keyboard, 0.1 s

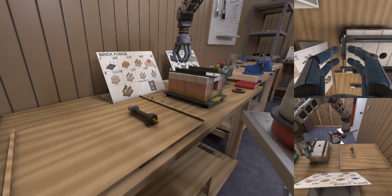R 215 65 888, -1 100 1, 67 1 -74, 21, tips 18 -18 147, 18 19 146, -18 18 147, -18 -18 146. Base. Camera 1096, 0 34 94, 100 1 0

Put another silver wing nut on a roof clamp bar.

> a13 f1 s12 q10
